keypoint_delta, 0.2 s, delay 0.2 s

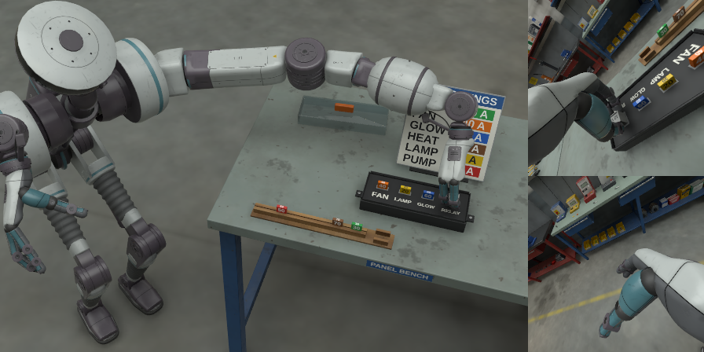R -445 1162 947, 76 59 -28, -55 37 -75, 119, tips 21 -14 152, 30 130 154, 6 130 155. L 508 1426 1304, 23 97 -10, 32 2 95, 21, tips 21 -34 153, 34 -75 154, 9 -76 153. Base. Camera 1494, -1 72 70, 100 1 0

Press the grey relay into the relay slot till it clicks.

R504500499500502499500501500t500500500 L501498500493500487502500515t504464487i497517493m499516494 B500500500
